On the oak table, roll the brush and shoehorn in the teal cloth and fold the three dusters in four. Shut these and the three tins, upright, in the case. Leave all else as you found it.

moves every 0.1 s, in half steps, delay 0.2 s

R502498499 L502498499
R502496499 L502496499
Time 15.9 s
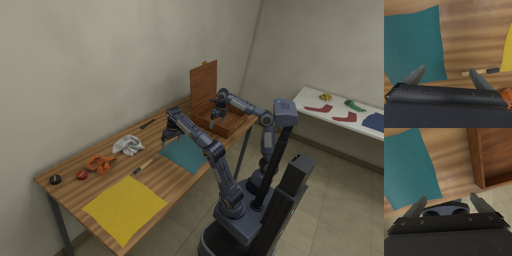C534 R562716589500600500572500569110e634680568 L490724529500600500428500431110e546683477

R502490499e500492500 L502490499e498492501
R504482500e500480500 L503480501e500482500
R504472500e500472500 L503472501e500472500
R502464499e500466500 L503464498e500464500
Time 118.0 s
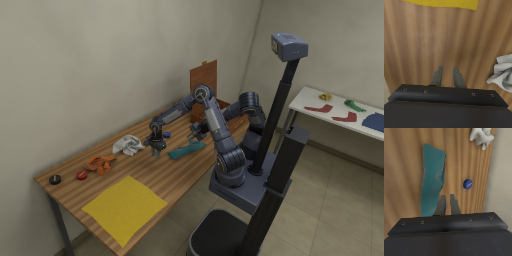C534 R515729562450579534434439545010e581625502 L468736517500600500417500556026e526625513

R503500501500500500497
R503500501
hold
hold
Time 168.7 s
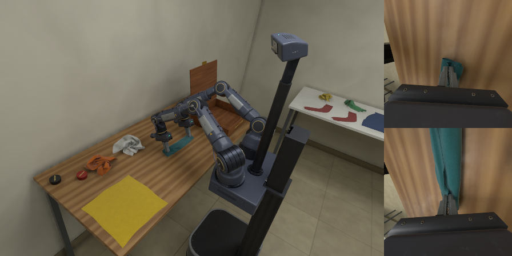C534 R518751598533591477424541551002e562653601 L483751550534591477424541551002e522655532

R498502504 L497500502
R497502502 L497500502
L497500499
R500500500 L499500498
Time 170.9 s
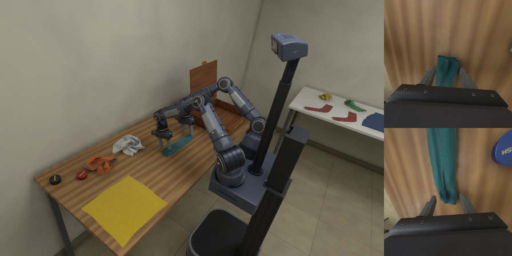C534 R515746601519597486420524555065e566645600 L480746552519597487420523555065e527646531

R517488493513500518500 L514490492513500518500e536466495
R519490493510500517500 L516492491511500515500
R518494492507500512500 L516496491507500512500
R514498492505500509500 L512498493506500510500
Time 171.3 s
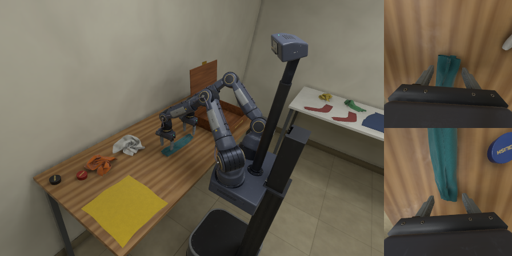C534 R518744601504600497417505556070e574634598 L482744551504600497418505556070e536636529

R509500495 L507498496
hold
hold
hold
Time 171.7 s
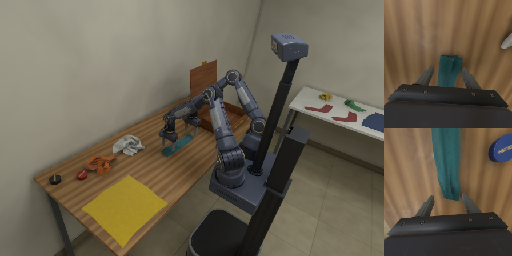C534 R520744600500600499417501556070e576631597 L484744550500600500417500556070e539633528

R497504499502500499506 L500506500500500500510
R496510500 L497512502
R494518501503500501500 L493520504
R494524501 L493524504
R495526499 L498526504
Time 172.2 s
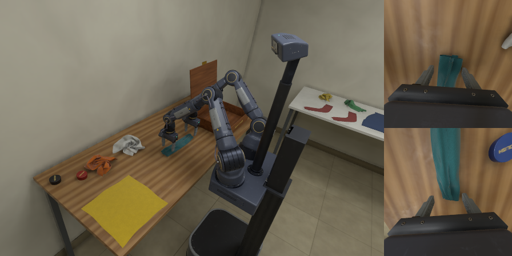C534 R519745600501600499417501556070e575632597 L483745551500600500418500557070e538634528

R497526499 L498526501
R500524500 L499526498
R500522500 L501524497
R502518499 L502516499
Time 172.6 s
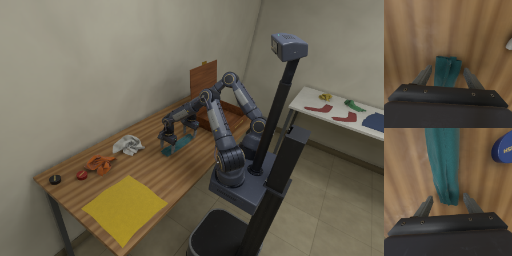C534 R518751600500600500417500556076e571636598 L482752552500600500417500556080e535639530

R502512499 L502510499
L502506499
R501500497
hold
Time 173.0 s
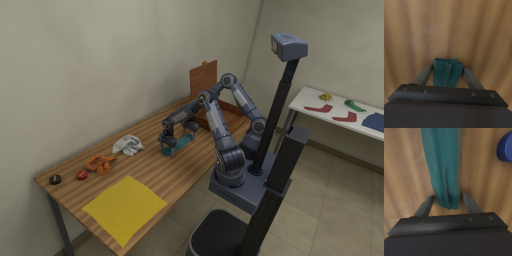C534 R518755601500600500417500556076e570638598 L482755552500600500418500557080e534641531

L501498497
hold
R501500497 L501500497
R502502499 L502502499
R502504499 L502502499
R502504499500502500494 L502502499500500500493
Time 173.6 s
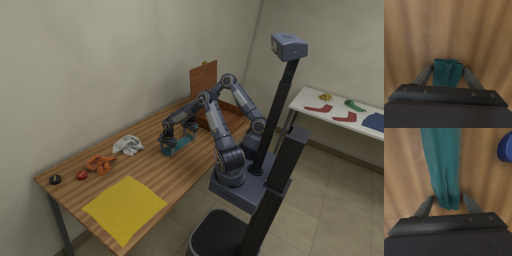C534 R518755600500600500417500556076e570638598 L482755552500600500417500557080e534641531

hold
hold
hold
R501498497500500500494 L501500497502500499493
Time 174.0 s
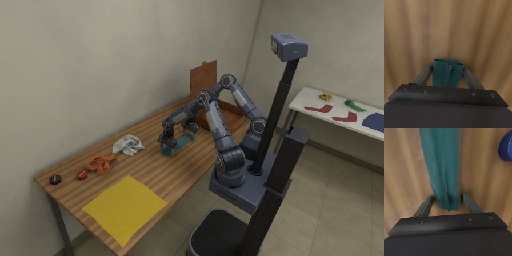C534 R518756601500600500418500557076e570639598 L482756552500600500418500557080e533641531

hold
R501500497 L501502497500500500497
R502502499
R502502499
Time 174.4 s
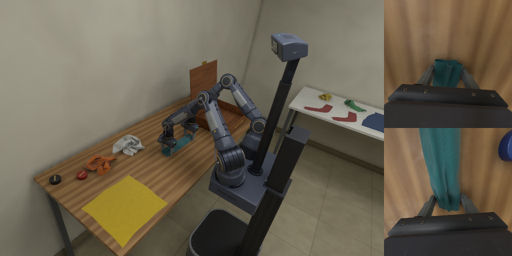C534 R518756600500600500418500557064e570639598 L482756552501600500418500557066e533641531

R502504499
R502504499500500500493 L502504499500500500494
hold
R502502499
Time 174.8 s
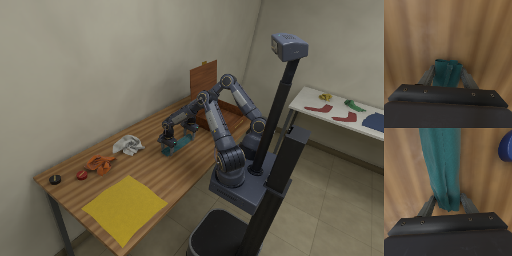C534 R517756600500600500418500557064e569639598 L482756552500600500418500557057e533641531

L503502498
R502502499502500499494 L503502498500500500493
hold
hold
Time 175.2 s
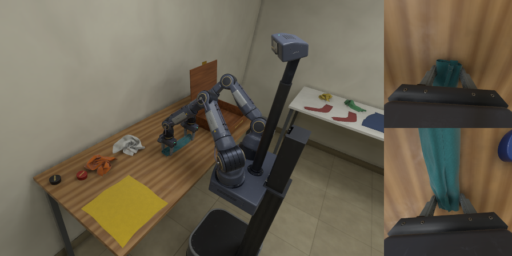C534 R517756600500600500418500557051e569639598 L482756552500600500418500557051e533641531

hold
R502502499500500500494 L502502499500500500494
hold
hold
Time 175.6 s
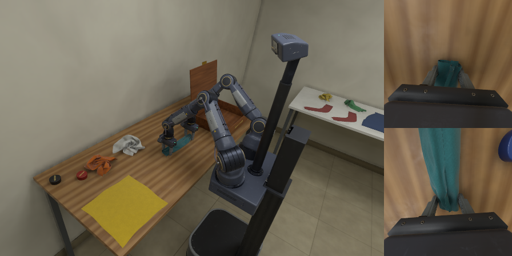C534 R517756600500600501418500557044e569639598 L482756552500600500418500557044e533641531

hold
R502502499500500500493 L502502499500500500494
hold
L502502496
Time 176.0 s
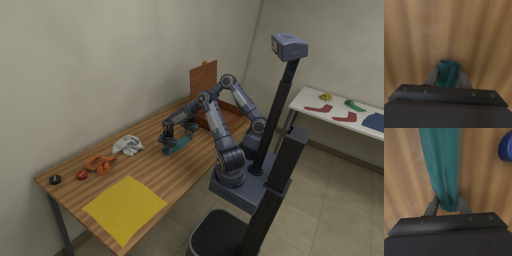C534 R517756600500600500418500557037e569639598 L482756552500600500418500557038e533641531

hold
R502502499500500500494 L502502496500500500494
hold
L502502499
hold
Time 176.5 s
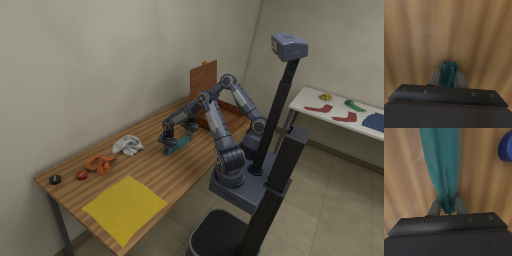C534 R517756600500600500418500557031e569639598 L482756552500600500418500557031e533641531

R502502499500500500494 L502502499500500500494
hold
hold
hold
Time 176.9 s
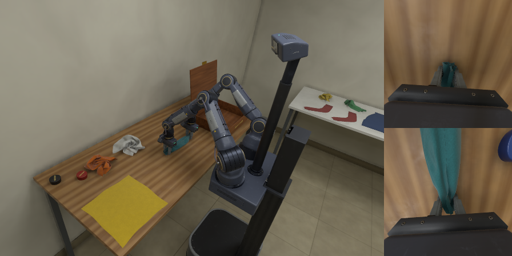C534 R517756600500600500418500557025e570639598 L482756552500600500418500557026e533641531

R502502499502500499494 L501502497500500500493
hold
hold
hold
hold
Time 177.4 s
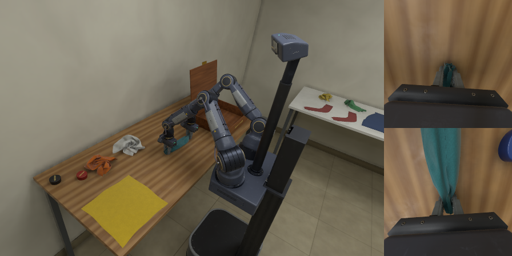C534 R517756601500600501418500557019e569639598 L482756552500600500418500557019e533641531

R502500499
hold
R502502499 L502502496
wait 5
R502500499
hold
R502502499
hold
hold
hold
L502504496
hold
L502502496
hold
hold
R502500499
hold
R502502499
hold
hold
L502504496
hold
hold
L502502496
hold
R502500499
hold
R502502499
hold
hold
hold
L502504496
hold
L502502496
hold
hold
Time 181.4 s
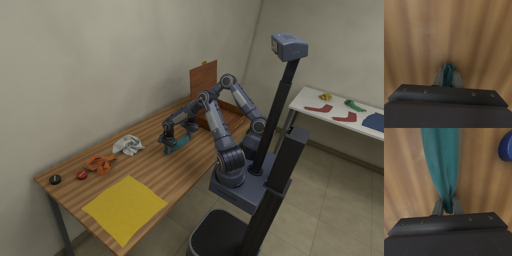C534 R517756601500600501418500557019e569639598 L483756552500600500418500557018e533641531

R502500499
hold
R502502499
hold
hold
R502502499500500500493 L502504496500500500494
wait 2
R502500499500500500504 L501502497
R500502500
hold
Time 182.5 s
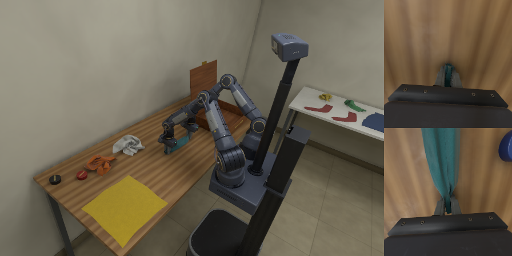C534 R518756600501600500418500557013e569639598 L483756552500600500418500557013e533641531

R500502500501500502496 L501502497500500500495
hold
R500502500502500499495
hold
R500500500
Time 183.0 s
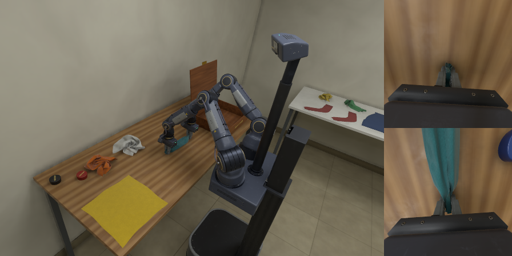C534 R518756600500600500418500557014e570639598 L483756552500600500418500557009e533641531

hold
R500502500500500500497 L501502497500500500497
R500502500500500500497
R500502500501500502497
R502500499501500502497
L501502497500500500497
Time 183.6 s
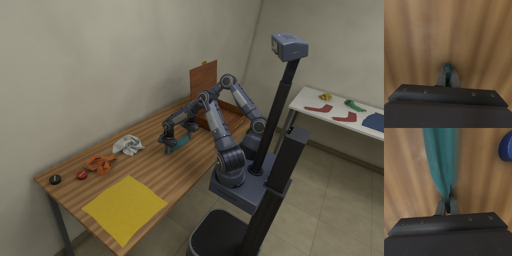C534 R517756601500600500418500557008e569639598 L483756552500600500418500557009e533641531

R502502499
hold
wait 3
R502490499 L501492497
R502478496 L502478496
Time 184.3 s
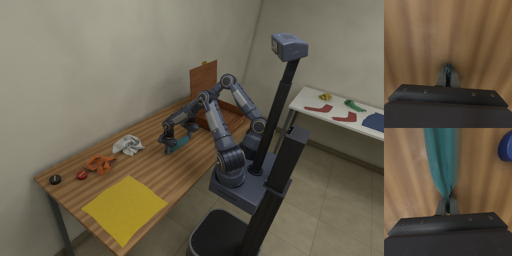C534 R517756601500600500418499557008e569639598 L483756552500600500418500557008e533641531

R504462495500500500500 L504464495500502500497
R506454494 L508456493
R508452493500502500500 L509452492
R511454491 L511454491498500501497
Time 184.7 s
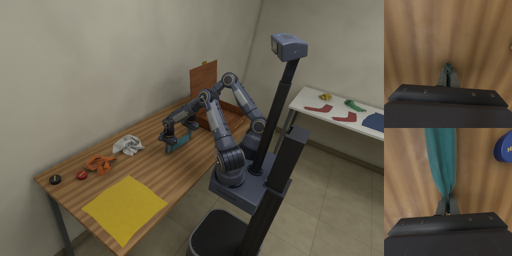C534 R518751600500600500418500557008e571636598 L483751551500600500418500557006e534638529

R516456491 L517458490
R520458491499498498500 L523456491e529472490
R526460489 L527458487e532470488
R531460489 L531462486500498500500
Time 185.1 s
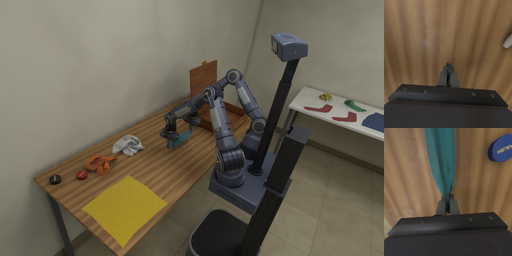C534 R520742599500600500418500557008e577629596 L486742550500600499418500557005e539631526

R532462488 L534464487
R532466488500498500500 L534464487
R532468488 L536468486
R535470489 L537472488
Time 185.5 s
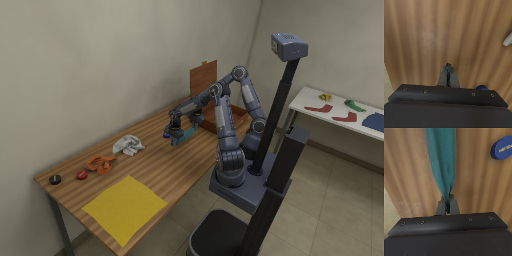C534 R527733596500600500417500556008e585621594 L494733547500600500418500557005e547623521

R536474491 L538474490
R539476491 L539476491e536480486
R542478492 L542478492e537482488
R544480493 L544480493e535484484
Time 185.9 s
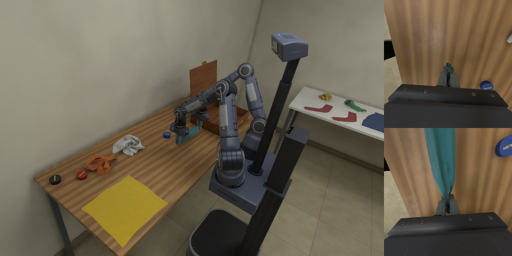C534 R535727594500600500417500556008e593616592 L501727545500600500417500556005e554618517

R544482495 L544482495e532484484
R541484495 L539484496e529488486
R532488495 L530490496e523492491
R521494497 L521494497
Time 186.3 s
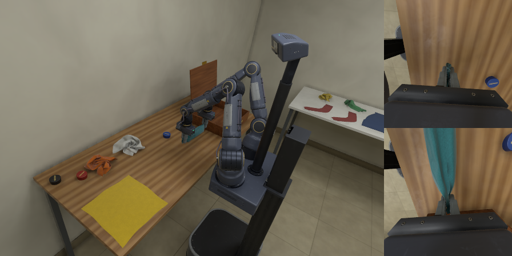C534 R543724594500600500417500556008e600613591 L509724544500600499418500557005e560615515

R512496497 L512496497
hold
hold
hold
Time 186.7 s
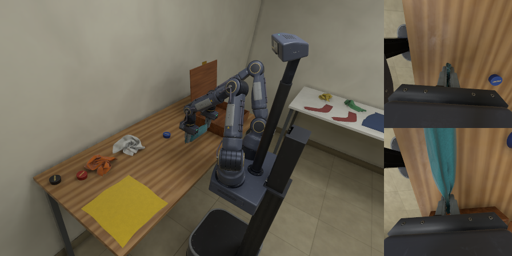C534 R547723593500600500417500556008e604611589 L513723544500600499417500556005e564613513

B500499500
B500498500
hold
B500499500
hold
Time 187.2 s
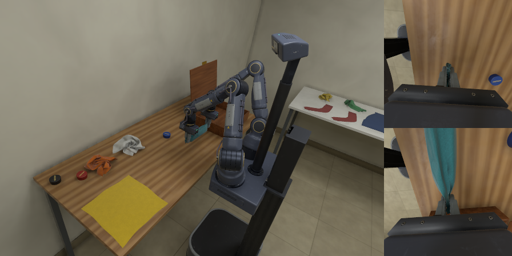C534 R547723594501600500417501556008e604611590 L513723544500600499417500556005e564613513

B500499500
B500498500
hold
B500498500
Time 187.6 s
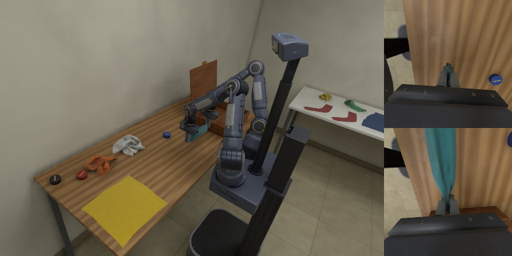C534 R547723594501600500417501556008e605611590 L514723544500600499417500556005e564613513

B500498500
B500497500
B500497500
B500497500
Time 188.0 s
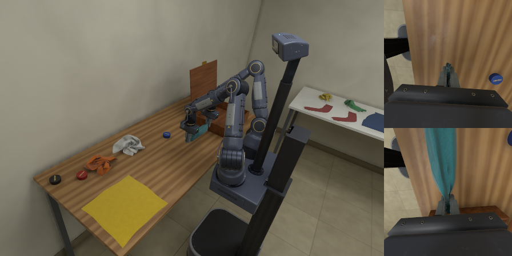C534 R548723595501600500417501556008e605611591 L514723545500600499417500556005e565613514

B500497500
B500496500
B499496500
B499496500
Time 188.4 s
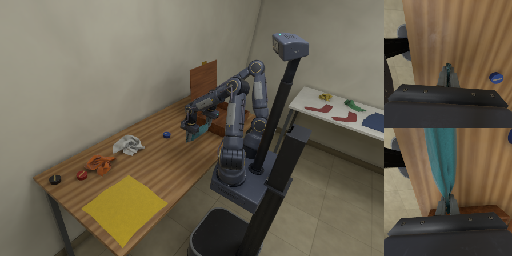C534 R548723596501600500417501556008e606611592 L515723546500600499417500556005e566613515

B500495500
B500495500
B500495499
B500495499
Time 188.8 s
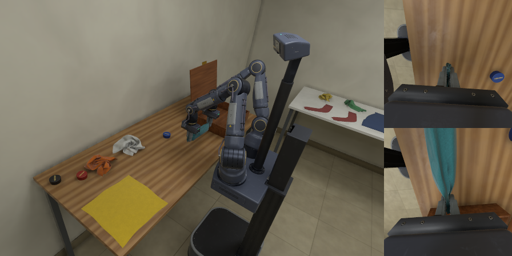C534 R550723597501600500417500556008e607611593 L516723548500600499417500556005e567613517

R501498497 B500495500
B500495500
B500494500
B500494500
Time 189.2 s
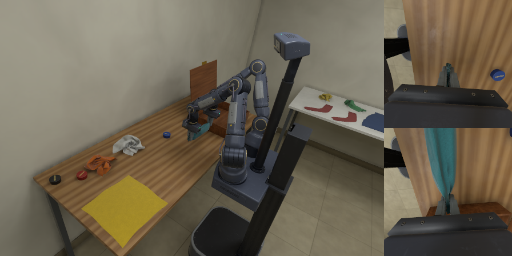C534 R551723599501600500417501556008e608611595 L517723550500600499418500557005e568613518

B500494500
B500494500
B499495500
B499495500
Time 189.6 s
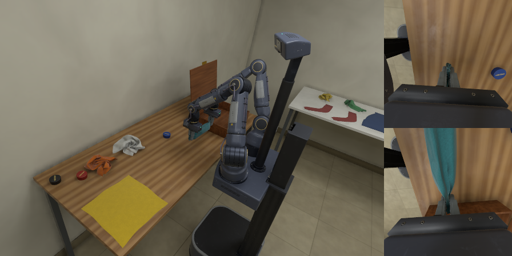C534 R552723601501600500417501556008e610611597 L519723552500600499418500557005e569613521

B500495500
B500494500
B500494500
B500495500
